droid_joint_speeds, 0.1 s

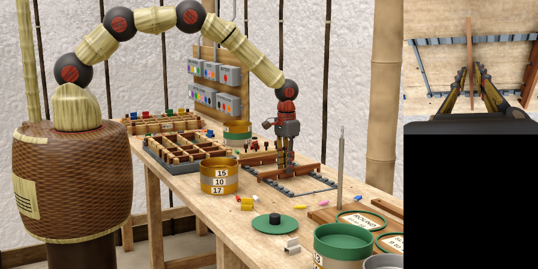R joints 41 48 27 59 0 45 -19, 578 -480 47, 1 -1 -100, 38 92 0, 22. Torso joints 306. Base. Camera -814 -1468 605, 68 69 -25, 71 -71 -3

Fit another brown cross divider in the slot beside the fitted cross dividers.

[0.00, 0.00, 0.00, 0.00, 0.00, 0.00, 0.00, 1.00, 0.000, 0.000, 0.000, 0.00]
